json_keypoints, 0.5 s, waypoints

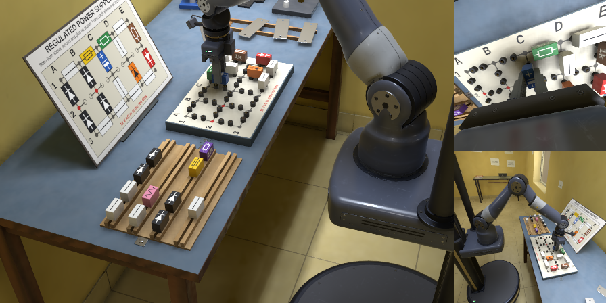R 550 -206 51, -1 0 -100, -2 -100 1, 19. Base. Camera 6 1090 909, 30 -72 -62, -94 -35 -4
{"arm": {"points": [550.6, -205.1, 170.6, 549.9, -186.4, 50.5, 549.2, -225.0, 50.7]}, "base": [0.0, 0.0, 0.000]}

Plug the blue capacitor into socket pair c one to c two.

{"arm": {"points": [548.6, -204.9, 147.3, 548.3, -190.5, 27.2, 547.8, -220.1, 27.3]}}
